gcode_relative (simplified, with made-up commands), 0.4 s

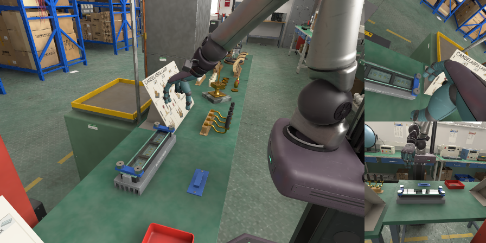R 476 -92 1050, 1 -1 -100, 96 -30 1, 73, tips 15 3 125, 24 90 126, 6 91 126, -10 41 66, -21 39 60. Base. Camera 258 587 1376, 24 -84 -49, -95 -30 4

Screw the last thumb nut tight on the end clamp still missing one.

G91 G1 X-5.2 Y5.4 Z12.7 A0.1 B0.3 C3.5 S72.7
